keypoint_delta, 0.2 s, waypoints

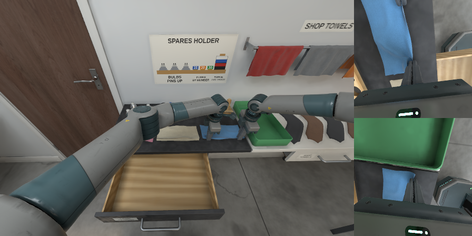R 366 619 513, 0 100 8, 0 8 -100, 2. L 184 619 510, 0 100 7, -1 7 -100, 2. Base. Head 0 42. Camera 1433, 0 67 74, 100 0 0

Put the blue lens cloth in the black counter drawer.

R501503500500501503500501494 L499502500500501496500500505 B500500500
